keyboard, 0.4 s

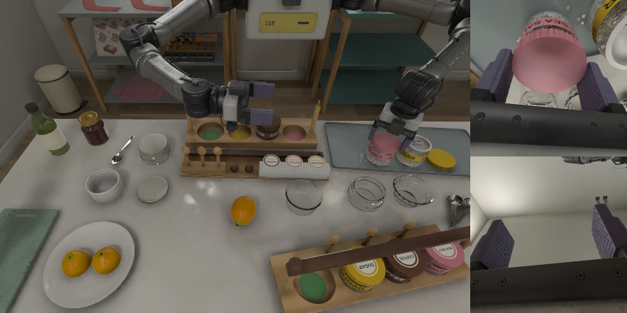R 78 398 537, 99 0 -12, 12 0 99, 94. L 443 560 578, 0 100 0, 84 0 -55, 78. Base. Camera 646, 0 74 68, 100 1 0

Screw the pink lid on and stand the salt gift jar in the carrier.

L> a6 r43 s3 q22 x10
